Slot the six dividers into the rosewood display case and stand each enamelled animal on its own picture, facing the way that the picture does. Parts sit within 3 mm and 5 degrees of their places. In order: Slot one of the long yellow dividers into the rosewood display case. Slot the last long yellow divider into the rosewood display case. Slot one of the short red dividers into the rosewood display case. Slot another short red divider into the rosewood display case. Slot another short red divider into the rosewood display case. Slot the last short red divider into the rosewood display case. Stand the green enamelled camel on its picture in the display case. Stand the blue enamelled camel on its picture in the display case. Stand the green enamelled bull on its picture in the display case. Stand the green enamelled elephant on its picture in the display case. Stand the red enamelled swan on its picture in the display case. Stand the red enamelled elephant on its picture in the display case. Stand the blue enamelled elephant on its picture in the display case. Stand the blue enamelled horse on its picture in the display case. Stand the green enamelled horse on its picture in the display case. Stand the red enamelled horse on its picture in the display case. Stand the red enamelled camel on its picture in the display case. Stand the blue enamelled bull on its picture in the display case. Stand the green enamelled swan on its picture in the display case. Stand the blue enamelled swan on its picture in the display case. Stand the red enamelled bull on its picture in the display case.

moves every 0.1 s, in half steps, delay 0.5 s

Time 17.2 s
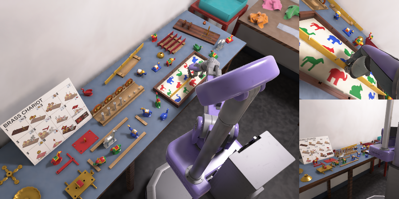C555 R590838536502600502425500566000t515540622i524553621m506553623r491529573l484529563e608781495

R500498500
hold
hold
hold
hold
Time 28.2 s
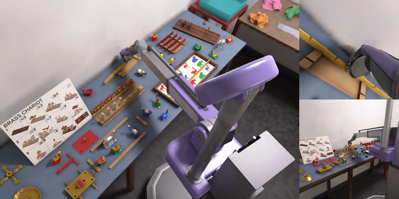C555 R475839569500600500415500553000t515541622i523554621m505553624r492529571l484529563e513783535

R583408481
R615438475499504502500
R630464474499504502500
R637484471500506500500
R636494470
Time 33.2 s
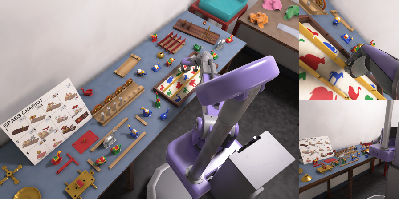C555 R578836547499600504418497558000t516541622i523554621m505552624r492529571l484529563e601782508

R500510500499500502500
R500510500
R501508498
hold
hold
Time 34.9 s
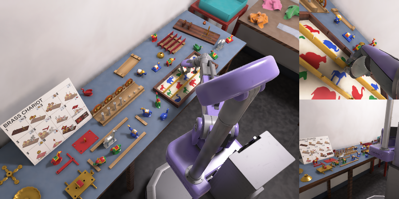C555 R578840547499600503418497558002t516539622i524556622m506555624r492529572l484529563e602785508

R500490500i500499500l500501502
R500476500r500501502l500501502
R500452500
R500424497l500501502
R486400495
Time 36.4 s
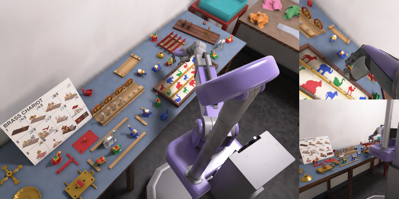C555 R555811542499600502419498559017t515531622i524563623m506563623r491531578l482532570e579760502

R361504470
R358504471499502502500
R358504471499504502500
R361504470
R362504471
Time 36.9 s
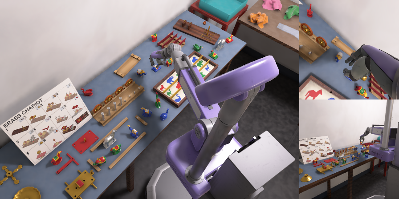C555 R518812534500600501420500561017t515531622i524563623m506563623r491531578l482532570e548761496

R370504472499502502500
R384504475
R404502479
R429502485502502501500
R455500490
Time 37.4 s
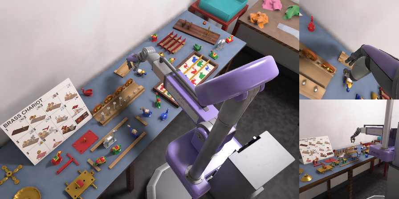C555 R482814527501600501422500563017t515531622i524563623m506563623r491531578l482532570e518762491

R479498495
R494498498499500502500
hold
hold
hold
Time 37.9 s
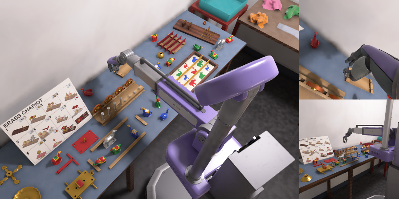C555 R457815522501600500423500564017t515531622i524563623m506563623r491531578l482532570e497763488

hold
hold
R506496499
hold
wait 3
B500496500
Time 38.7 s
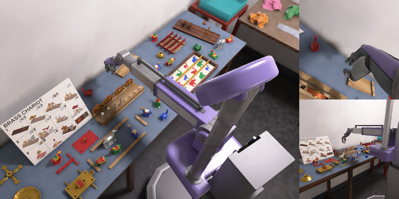C555 R455815521500600500423500564017t515531622i524563623m506563623r491531578l482532570e496763488

B501490500
B502482500
B503475500
B504467500
B504461500
B505455500
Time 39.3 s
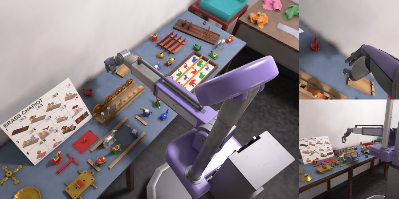C555 R456815522500600500423500564017t515531622i524563623m506563623r491531578l482532570e498763489

R503498500 B505450500
B506444500
B506439500
B507436500
B507433500
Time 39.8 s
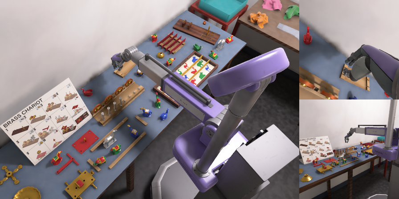C555 R469815532500600500423500564017t515531622i524563623m506563623r491531578l482532570e512763501

B508431500
B508427500
B508426500
B507427501
B507427501
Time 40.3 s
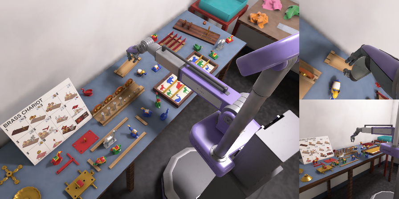C555 R494815552500600500423500564017t515531622i524563623m506563623r491531578l482532570e538763522

B508428500
B508430500
B507435500
R500498497 B506437500
B506441500
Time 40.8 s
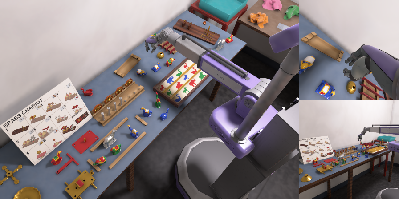C555 R523815577500600500423500564017t515531622i524563623m506563623r491531578l482532570e568763546

B506445500
B505452500
B504458500
B504464500
B503471500
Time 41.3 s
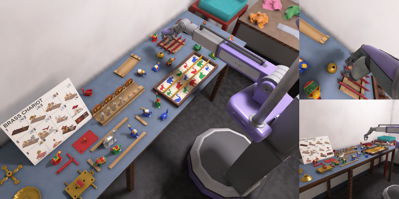C555 R548815597500600500423500564017t515531622i524563623m506563623r491531578l482532570e590763564

B503478500
B502486500
B501493500
hold
hold
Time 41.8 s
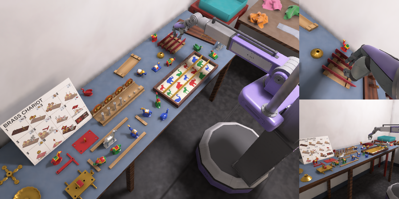C555 R569815614500600500423500564017t515531622i524563623m506563623r491531578l482532570e611763582

hold
hold
R503510500
R503524500
R501550498
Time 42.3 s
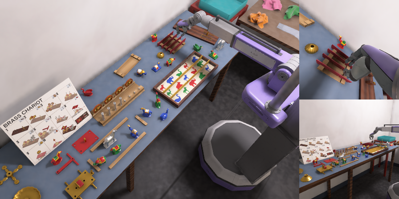C555 R573815617500600500423500564017t515531622i524563623m506563623r491531578l482532570e614763585

R501570498
R503580500
R502576501
R503564500
R503548500
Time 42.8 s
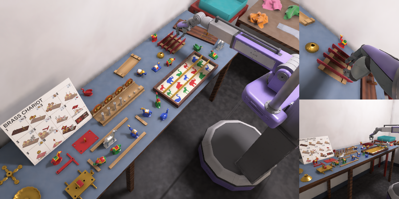C555 R573818617500600500423500564017t515531622i524563623m506563623r491531578l482532570e614765585

R503526500
R503510500
hold
hold
hold
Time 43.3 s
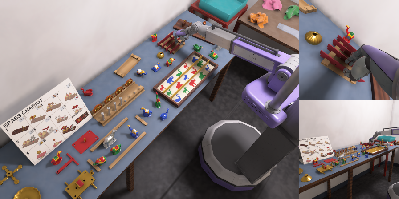C555 R573838617500600500423500564017t515531622i524563623m506563623r491531578l482532570e614783585

R503500500500498500500t500503500i500497499m500497500
R503504500t500505500i500495499m500495500
hold
Rt500504500i500499500m500495500
Rt500504500m500495500
Rt500504500i500499500m500495500
Rt500504500m500495500
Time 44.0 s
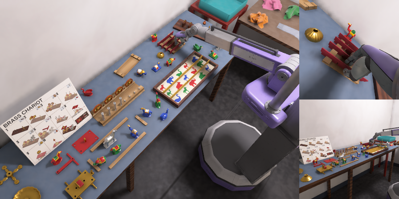C555 R573840617500600500423500563014t515533622i524561622m506562623r491531578l482532570e614785585

Rt499500500i500498500m501500500
Rt500499500i500496499
Ri500496499m500500499
Ri500496499
Rt500504499i500499500m499498499
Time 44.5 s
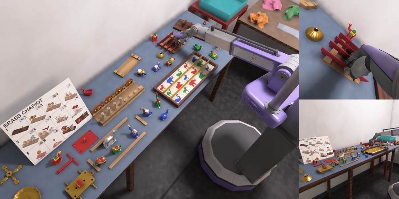C555 R573841617500600500423500563003t515539622i524559622m506555623r491531578l482532570e614785585

Rt501512496i499496499m499494498r500499497l501500498
Rt502519492i498493498m499490496r500499496l501499496
Rt503520491i498491497m499489495r500499496l502499496
Rt503520490i498491496m499489494r500499496l502499496
Ri498491497r500499496l501500496
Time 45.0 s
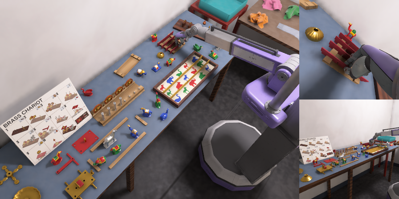C555 R573841617500600500423500563002t515538622i524554621m506555623r491531578l482532570e614785585

Rt503520491r500499496l501499496
Rr500499496l501499496
Rr500499496l501500496
R503498500
Rr500499496l500500498
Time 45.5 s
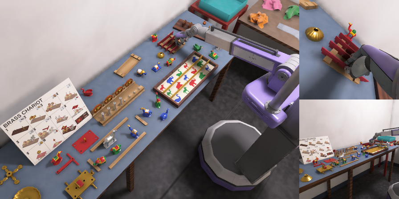C555 R573841617500600500423500563000t515541622i523553621m505553623r492530573l483531564e614785585

Rr500500496l500499503
Rr500500497
hold
Rl501500503
Rl501500503
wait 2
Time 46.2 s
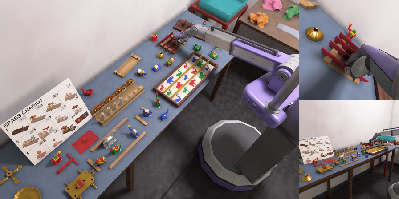C555 R573841617500600500423500563000t515540622i523553621m505553622r492528567l483529560e614785585

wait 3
R503482500
R503464500
R503438500
R501416498
R500390490500496500500
R499374474500490500500
R496386438500474500500
R492412403498456499500
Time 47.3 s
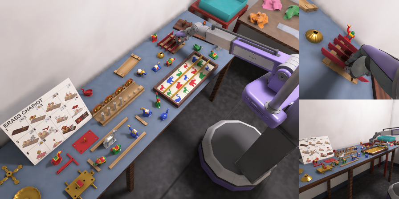C555 R573834617500600500423500563000t515540622i523553621m505553622r492528568l483529561e614780585

R489444373498444499500
R486470359498438499500
R487488355498436499500
R486496353497434498500
R487500352497434498500
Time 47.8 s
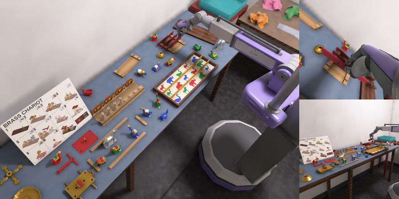C555 R571808606501600500413500550000t515540622i523553621m505553622r492528568l483529561e615757578

R487500352498434499500
R486500353498436499500
R486498353498436499500
R487500352498434496500
R488500353500434497500
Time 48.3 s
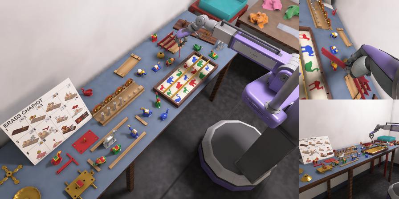C555 R568804570503600501400503497000t515540622i523553621m505553622r492528568l483529561e614753559

R486508359498438499500
R488520375498444499500
R493550418498464499500
R496576458498480499500
R501586486
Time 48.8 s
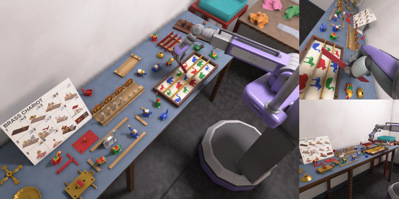C555 R564804533504600504417505444000t515540622i523553621m505553622r492528568l483529561e606753539

R501578496
R503566500
R502552501
R502532501
R502514501
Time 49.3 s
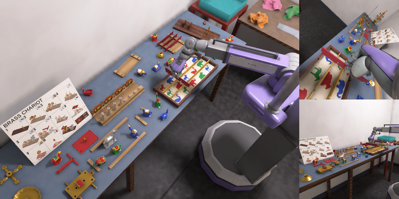C555 R562818515504600505437506423000t515540622i523553621m505553622r492528568l483529561e599764528

R503504500
hold
hold
hold
R502500501499500502500
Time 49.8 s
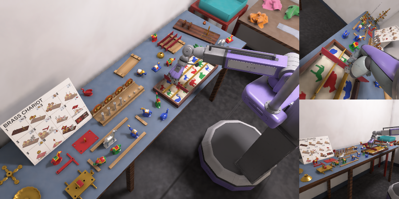C555 R562830515504600504436506423000t515540622i523553621m505553622r492528568l483529561e598774528

R503506500
R503510500499500502500
R501510498500500503500
R501508498
R503510500
R503510500502500501500
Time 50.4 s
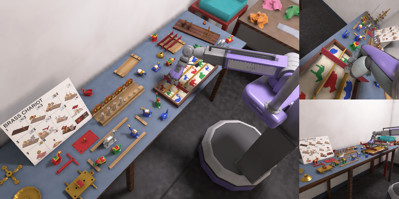C555 R562831515503600504436505423000t515540622i523553621m505553622r492528568l483529561e599775528

R502510501
R503510500
R502510501
R502510501
R503508500
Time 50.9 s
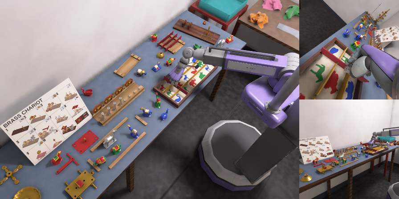C555 R562834515502600505436505423000t515540622i523553621m505553622r492528568l483529561e599777527

hold
R504502498
R503504500
R503508500498500499500
R502510501497500498500
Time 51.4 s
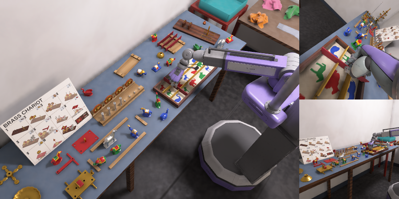C555 R562837515502600505436505423000t515540622i523553621m505553622r492528568l483529561e599780527

R502510501
R503510500498500499500
R503508500
hold
hold
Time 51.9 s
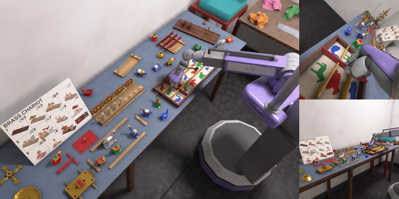C555 R562838514502600504436505423000t514540622i523553621m505553622r492528568l483529561e599781527

Rt503519491l500500502
Rt501509497i499496499m500495498r500500499
Rt500499500i500501500m500501500r500500501l501500500
Rr500500501l501500499
Rm500501500r500500499
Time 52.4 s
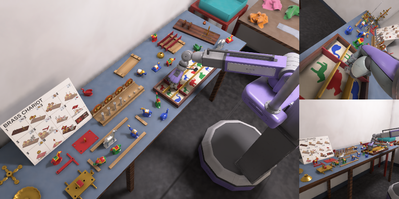C555 R562840514503600503436504423000t514539622i523553621m505553622r492528567l482529562e598783528

Rt500500499i500501500r500500499
Rt500499500m500502500
Rt500495500i500506502m500506500r500500501l500501502
Rt501493500i500509502m500508500r499500503
Rt501495500m501506500l500502506
Rr499500503
Rr500501503
R502490501m501501500r500501503
R502476501r500501503l501501502
R503454500r499501503l501501502
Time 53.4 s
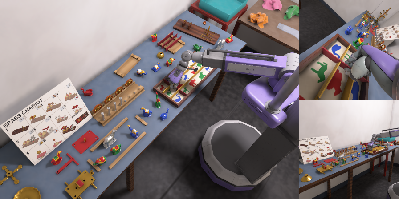C555 R562840515503600503436504423014t514533622i523562623m505561623r492528570l482529562e598783528

R503428500l500501502
R501402508500504500500r500501502l500501502
R502384524500510500500r500501501l500501502
R503392554500522500500l500501502
R504412592497538500500
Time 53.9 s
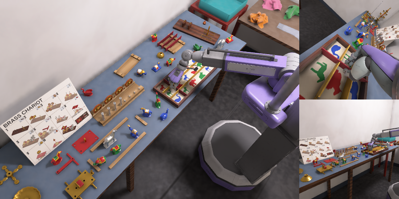C555 R562837515503600503436504423017t515531622i523564623m506563623r492530575l482531567e599779528

R506446621497550500500
R507470636499556502500
R506488641502558501500
R507496644502558501500
R507498644500558503500
